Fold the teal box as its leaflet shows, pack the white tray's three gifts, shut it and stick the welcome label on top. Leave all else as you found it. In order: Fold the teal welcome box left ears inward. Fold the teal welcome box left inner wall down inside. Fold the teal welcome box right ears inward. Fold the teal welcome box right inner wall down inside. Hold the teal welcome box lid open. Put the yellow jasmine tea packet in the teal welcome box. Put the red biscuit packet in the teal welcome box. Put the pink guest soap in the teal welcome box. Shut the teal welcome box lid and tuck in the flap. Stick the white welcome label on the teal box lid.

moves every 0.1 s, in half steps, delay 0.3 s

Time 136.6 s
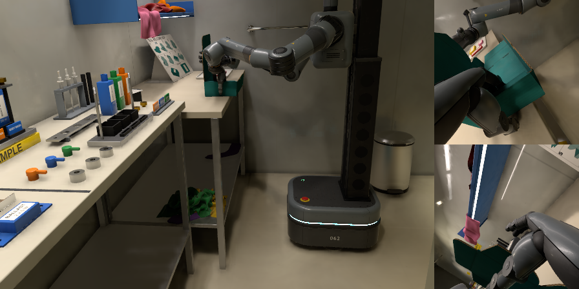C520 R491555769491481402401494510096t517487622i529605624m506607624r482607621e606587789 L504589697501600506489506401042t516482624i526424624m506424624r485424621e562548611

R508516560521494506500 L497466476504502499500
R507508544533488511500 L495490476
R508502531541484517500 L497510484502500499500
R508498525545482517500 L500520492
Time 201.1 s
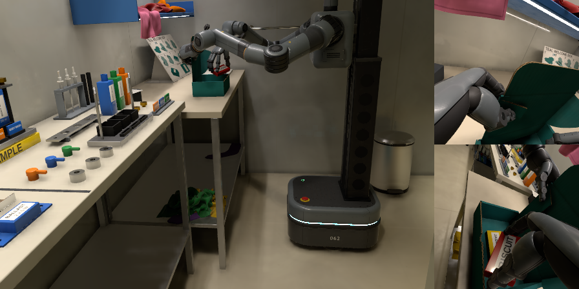C520 R502569738500600501434501425089t518496625i528595627m506607624r483599621e584558805 L470553712515557581598501481001t516467623i524450624m506450623r487449620e557546616

R490524501r500496501
Rr500496501
Rt499507500i501503499m500499500
Rt499507500i501503498r500496501
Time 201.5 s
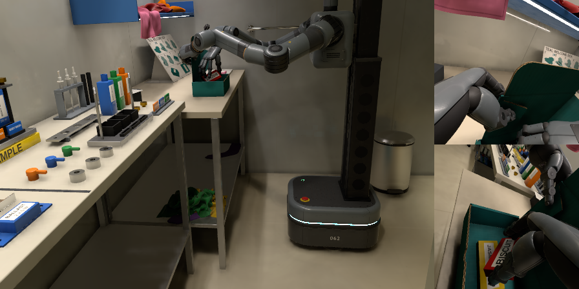C520 R493575731500600501435501424076t518502626i528591627m506597625r482602620e578557797 L470553712515557581598501481001t516467623i524450624m506450623r487449620e557546616

Rt499507500
R500508500i501503498
R500518500t499506500m500499500r500496501
R500530500t499503500i501503498
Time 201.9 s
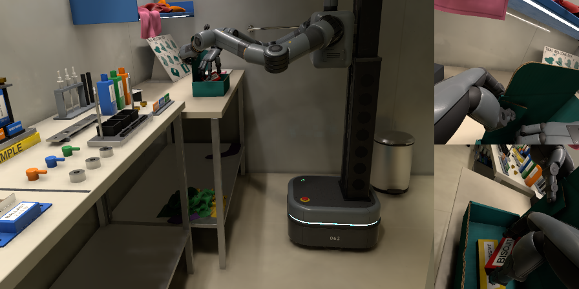C520 R492577731500600500435500424073t518504625i527588628m506597625r482604620e578558797 L470553712515557581598501481001t516467623i524450624m506450623r487449620e557546616

R500538500t499501500i501504499r500497501
R502540499t499500500
R503544501t500499499i500503499 Lt504467485i498519490
R503540503m500497500r500499501 Li498518491
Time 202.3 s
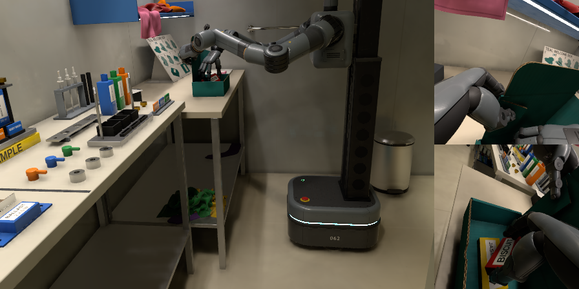C520 R492580731500600500435500424073t518504625i528591626m506597625r482605620e579559797 L470553712515557581598500481001t516467623i524450624m506450623r487449620e557547616

R501522502t500493499i500504499m500499500r501493501 Lt505466484i498519490r500503498
R502510499r501492501
Rr501491501
hold
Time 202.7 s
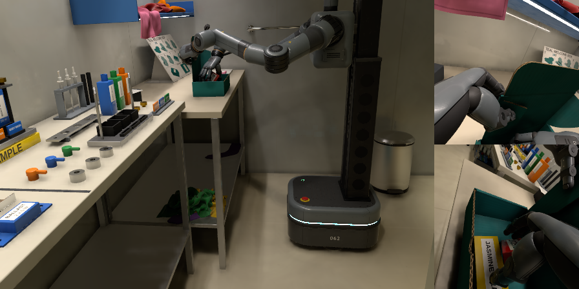C520 R492587731499600500435499424077t517503624i528594625m506598625r482605620e581562797 L470553712515557581598501481001t516467623i524450624m506450623r487449620e557547616

Rm500501500r500500499 Lt504470487i498518491r500501499
Rr500501500 Lt504466484i498520489r500502499
R500496500t500505500i500495500m500495500r500496500 L500500500
R500488500t500511500i499490500m500489500r501490500
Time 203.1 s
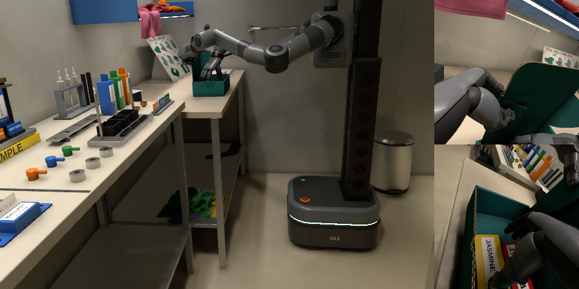C520 R492588731500600500435500424085t517496623i528597625m506598625r483596621e581562797 L470553712515557581598500481001t516467623i524450624m506450623r487449620e557547616

R503470501t500512500i499489500m500488500r501488500
R508448504t500502500i500499500m500499500r500495500 Lt504471488i499516492m500516489r500501500
R521434514500504500500t500507500i500497500m500499500r500496500 Lt503477491i499513493m500513491r499500500
R543432531500510500500t500503500i500496500m500497500
R557442556500514500500t500505500i500497500m500497500 Lr500501500
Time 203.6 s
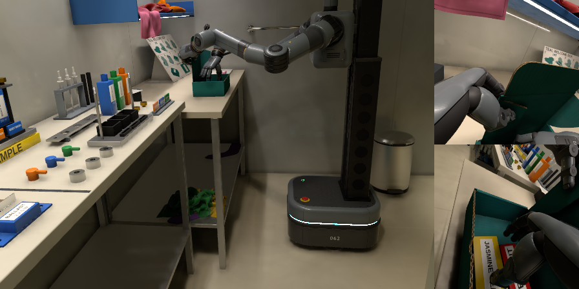C520 R493585731500600500435500424067t517505624i527588625m506589625r484588621e580561797 L470553712515557581598500481001t516467623i524450624m506450623r487449620e557546616

R562460585502520499500t500501500
R554478607501526497500t500501500i500499500
R540490622499528498500t500506500i500496500m500498500
R528496630499530498500t500501500i500499500m500499500
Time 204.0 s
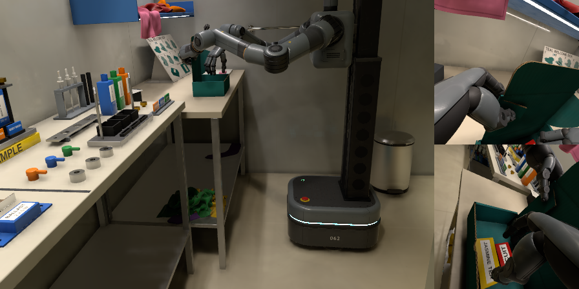C520 R501571738499600500430499429059t517510624i527585625m506586625r484585621e584559804 L470553712515557581598500481001t516467623i524449624m506450623r487449620e557546616

R523498633501530497500t500498500m500498500
R516500633501530497500i500501500
R506504632501528497500
R496508635502526499500
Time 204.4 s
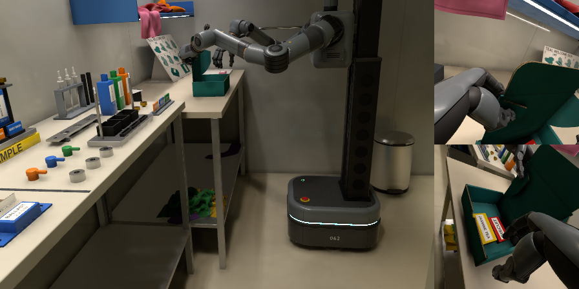C520 R510568763499600500417499445054t517513624i527583625m506585625r484584621e601559818 L470553712515557581598500481001t516467623i524449624m506450623r487449620e557546616

R491508633502526499500
R489510631500526500500
R489512631500524500500
R487512632502524499500
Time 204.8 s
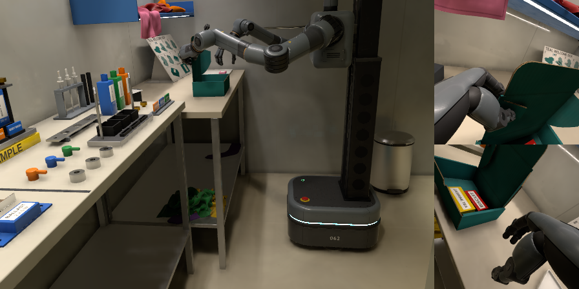C520 R512568792500600500407500463058t517510624i527584625m506584625r484584621e613557825 L470553712515557581598500481001t516467623i524449624m506450623r487449620e557546616

R487510634502526499500
R487510632502526499500
R487510632503526501500
R486510630503526501500
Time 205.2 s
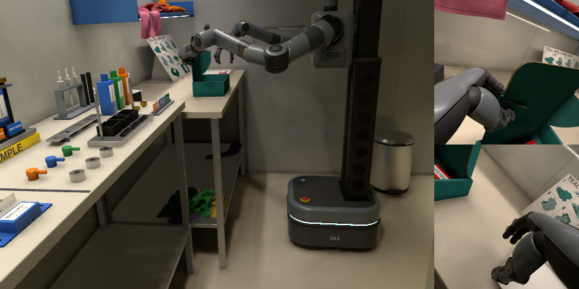C520 R509570821500600499402500482058t517510624i527584625m506584625r484584621e617554827 L470553712515557581598500481001t516467623i524449624m506450623r487449620e557546616

R487510628502524499500
R488510610502520499500 Li499514494r500502499
R491508585503516501500
R493504550503510501500
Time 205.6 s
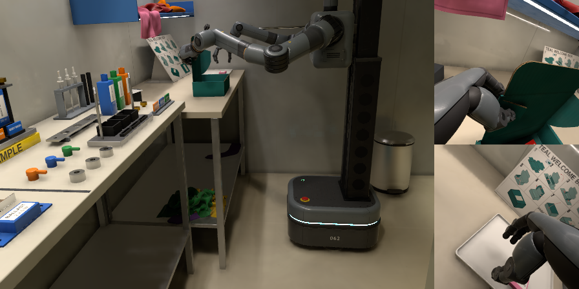C520 R507572850500600499400500501058t517510624i527584625m506584625r484584621e614551828 L470553712515557581598500481001t516467623i524449624m506450623r487449620e557546616

R496502520
R499500503500502500500
hold
hold
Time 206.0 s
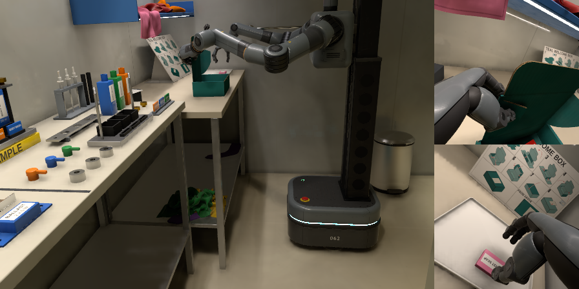C520 R505574869500600500401500513058t517510624i527584625m506584625r484584621e606547827 L470553712515557581598500481001t516467623i524449624m506450623r487449620e557546616

R500500500
hold
Rt500498500i500503500m500501500
Rt500492501i501509501m500506501r500503501
Rt500488501i502517500m500514501r499508501
Rt500483499i502517499m500517500r498518500
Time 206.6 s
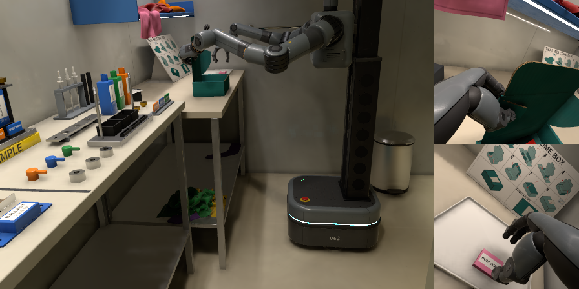C520 R505574869500600500401500514058t517510624i527584625m506584625r484584621e606546827 L470553712515557581598500481001t516467623i524449624m506450623r487449620e557546616

Rt500485497i501509498m500516499
Ri501505499m500510499
Ri500503499r499507499
hold
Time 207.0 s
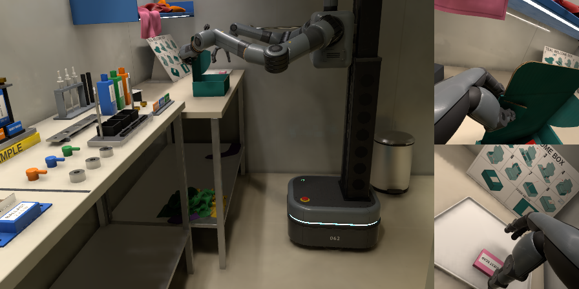C520 R505574869500600500401500514090t517494624i529603625m506600626r483597622e606546827 L470553712515557581598500481001t516467623i524449624m506450623r487449620e557546616

Rt500502501i500499501r500501500
R499510498t500513502i499491501m500494500r501492500
R499524496500504500500t500518502i499489501m500489500r501488500
R499536496i499487500m500489500r501488500
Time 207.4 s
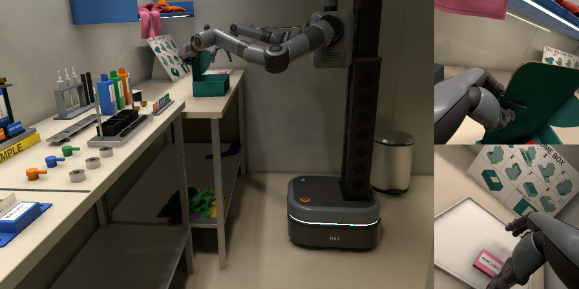C520 R505574869500600500401500514096t517487622i529606624m506607625r482607621e606546827 L470553712515557581598500481001t516467623i524449624m506450623r487449620e557546616

R501542496500504500500t500510500i499489500m500489500r501488500
R501532496500504500500t500504500i499490500m500488500r501489500
R501516497t500504500i500495500m500490500r500495500
Ri500497500m500495500r500496500
